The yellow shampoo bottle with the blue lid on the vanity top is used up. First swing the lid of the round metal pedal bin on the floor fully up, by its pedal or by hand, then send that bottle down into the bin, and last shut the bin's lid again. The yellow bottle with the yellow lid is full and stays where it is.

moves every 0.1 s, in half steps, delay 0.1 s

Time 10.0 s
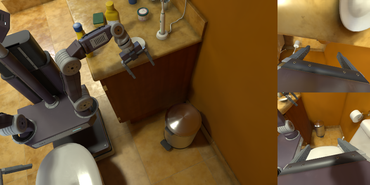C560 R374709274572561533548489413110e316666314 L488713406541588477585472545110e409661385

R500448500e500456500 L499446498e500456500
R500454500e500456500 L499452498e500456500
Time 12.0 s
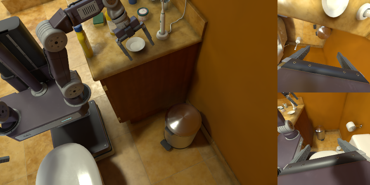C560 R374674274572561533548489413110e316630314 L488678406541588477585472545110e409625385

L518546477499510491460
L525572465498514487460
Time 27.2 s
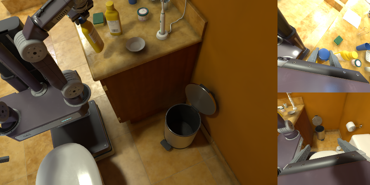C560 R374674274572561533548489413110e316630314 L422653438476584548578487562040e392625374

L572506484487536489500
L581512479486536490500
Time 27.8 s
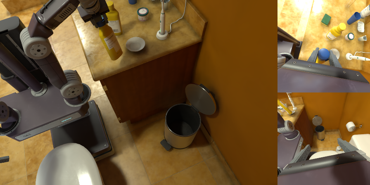C560 R374674274572561533548489413110e316630314 L448657431500591540595487530040e398624378

L603534462486536500500
L603538462488536501500
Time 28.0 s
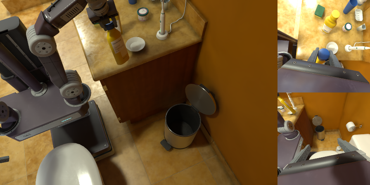C560 R374674274572561533548489413110e316630314 L459660427504593535598489518040e404625381

L599544464491534501500
L596552466492534503500
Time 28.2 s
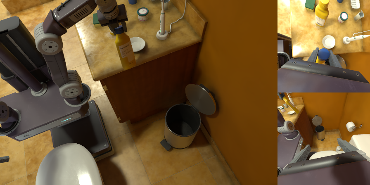C560 R374674274572561533548489413110e316630314 L470665424508594532599490506040e410625382

L594560470494532502500
L592566474497530502500
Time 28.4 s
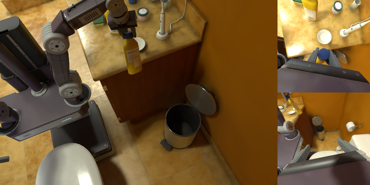C560 R374674274572561533548489413110e316630314 L477669421509595529600491497040e413626383

L586570476500530503500
L583574478501530502500
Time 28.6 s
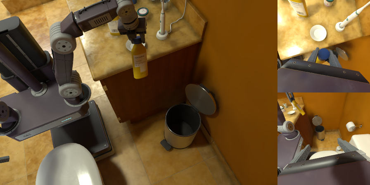C560 R374674274572561533548489413110e316630314 L489678418511595528598493484040e422628384

L579578481501528502500
L575582481501526502500
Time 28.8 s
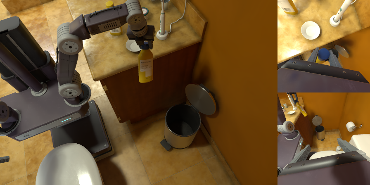C560 R374674274572561533548489413110e316630314 L495684417513595527597494476040e424629384

L572584481503526500500
L569586480504526499500
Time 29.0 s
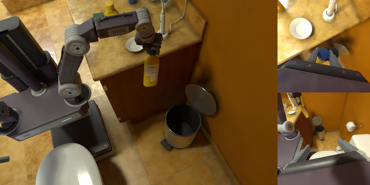C560 R374674274572561533548489413110e316630314 L503693415514595526594495467040e430632385

L565588478504526499500
L564590477504526499500
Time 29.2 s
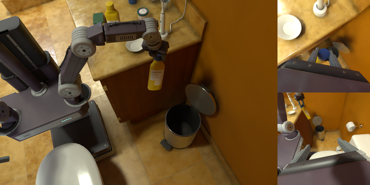C560 R374674274572561533548489413110e316630314 L511702413516595527591496458040e436635385

L561592476504526499500
L559592476504526499500
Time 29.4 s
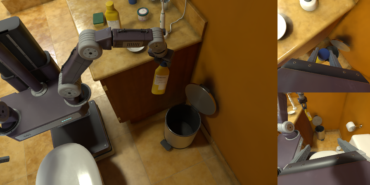C560 R374674274572561533548489413110e316630314 L519714410519595527585498448040e444641384

L555594474504526499500
L552594473503526498500
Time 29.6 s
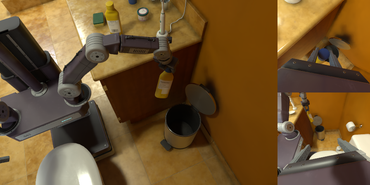C560 R374674274572561533548489413110e316630314 L524721408520594527581499442040e447643384

L550596474500526497500
L549596473500526497500
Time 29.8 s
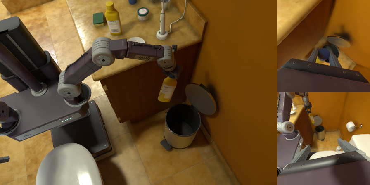C560 R374674274572561533548489413110e316630314 L530731405523594526576499434040e452648383

L545598470502526496500
L544600469501526494500
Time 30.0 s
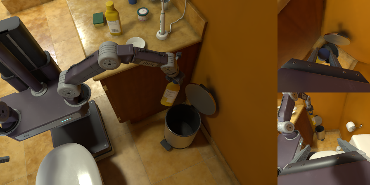C560 R374674274572561533548489413110e316630314 L535741402526594524569499428040e457654382

L540602469501524494500
L536602467501524494500
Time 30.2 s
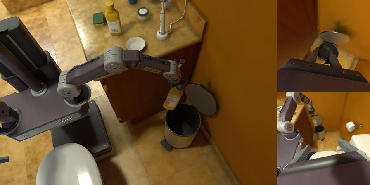C560 R374674274572561533548489413110e316630314 L541754398530593521561499420040e463664381

L530602466501524494500
L527602466500524493500
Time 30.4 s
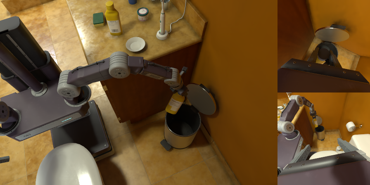C560 R374674274572561533548489413110e316630314 L544765395533592519553498415040e466671380

L522604465501522492500
L518606463501522492500
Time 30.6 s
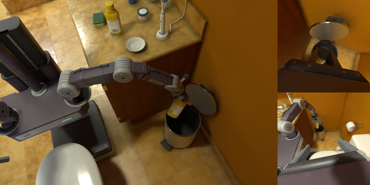C560 R374674274572561533548489413110e316630314 L547773392536592517548498412040e467675380

L512604462501522492500
L506600464503520493500
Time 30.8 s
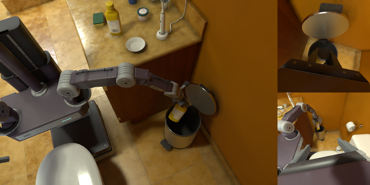C560 R374674274572561533548489413110e316630314 L549784388539591515541497409040e469683378

L501584470501516494500
L497562478500512497500
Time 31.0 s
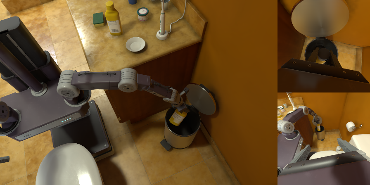C560 R374674274572561533548489413110e316630314 L550794384542590513534498406040e470692377

L496532488500506497500
L495512496
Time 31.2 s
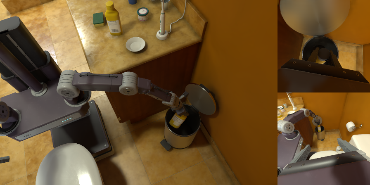C560 R374674274572561533548489413110e316630314 L549800382544589512531498405040e471699376

L497500500
hold
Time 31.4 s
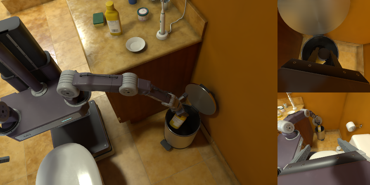C560 R374674274572561533548489413110e316630314 L549801382544589512531497405040e471699376

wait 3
L498496501
hold
L498496501
hold
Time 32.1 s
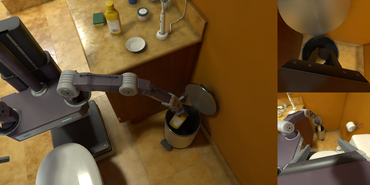C560 R374674274572561533548489413110e316630314 L549801382544589512531497405040e471699376

hold
R498502501 L498500501
R498508501e500510500 L498508501e500510500
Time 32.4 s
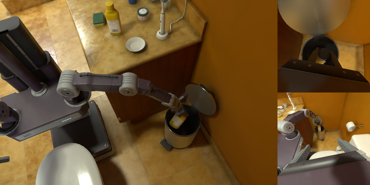C560 R374674274572561533548489413110e316630314 L549801382544589512531497405040e471699376

R498520501e500522500 L498518501e500522500
R497532500e500534500 L498530501e500532500
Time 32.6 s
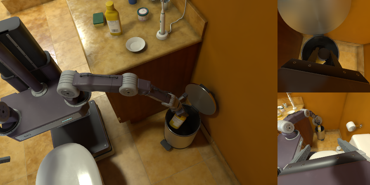C560 R374677274572561533548489413110e316632314 L549803382544589512531497405040e471701376

R497540500e500540500 L500538500e500542500
R497550500e500544500 L499548498e500552500
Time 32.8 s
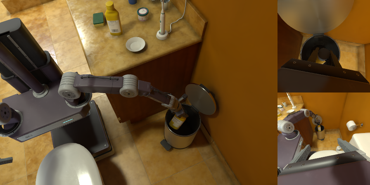C560 R374681274572561533548489413110e316637314 L549807382544589512531498405040e471706376

R498552501e500544500 L497550500e500554500
R498546501e500544500 L498544501e500548500
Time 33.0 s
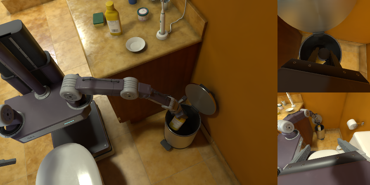C560 R374687274572561533548490413110e316641314 L549813382544589512531498405040e470711376

R498544501e500544500 L500542500e500546500
R497544500e500544500 L500542500e500546500
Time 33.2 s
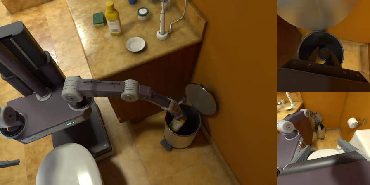C560 R374692274572561533548490413110e316646314 L549818382544589512531498405040e470716376

R497540500e500542500 L497540500e500542500
R497540500e500542500 L498538501e500540500
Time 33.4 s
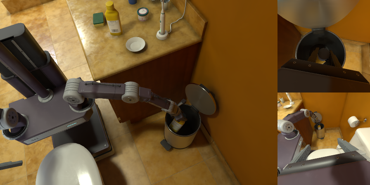C560 R374695274572561533548489413110e316648314 L549821382544589512531498405040e470719376

R498542501e500542500 L498540501e500544500
R498540501e500542500 L498538501e500542500
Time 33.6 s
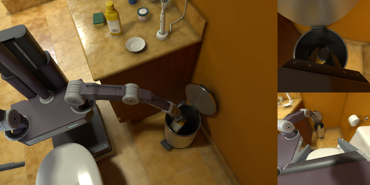C560 R374701274572561533548489413110e316655314 L549827382544589512531498405040e470725376

R498540501e500542500 L500538500e500542500
R496542501e500542500 L500538500e500544500
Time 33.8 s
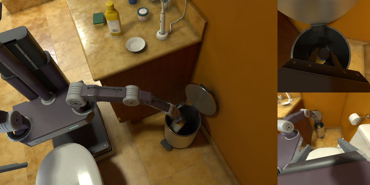C560 R374704274572561533548489413110e316657314 L549830382544589512531497405040e470727376

R498542501e500542500 L497540500e500544500
R498538501e500542500 L499538498e500540500
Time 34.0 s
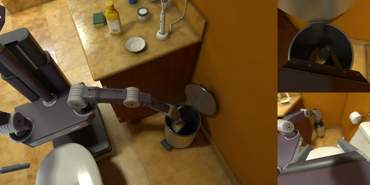C560 R374710274572561533548489413110e316664314 L549836382544589512531498405040e470734376

R498540501e500542500 L500538500e500542500
R497540500e500542500 L500538500e500542500
